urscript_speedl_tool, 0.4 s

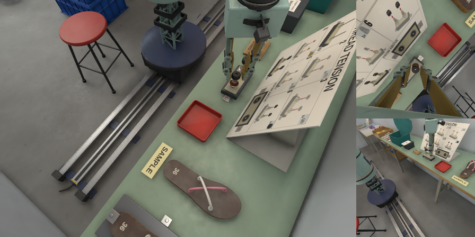R 144 519 426, 0 100 0, -100 0 6, 36. Camera 1381, -6 89 46, 100 7 0

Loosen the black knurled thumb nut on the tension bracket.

speedl(in_tool([0.000, 0.000, 0.000, 0.00, -0.01, 1.55]), a=5)
rq_move(202)
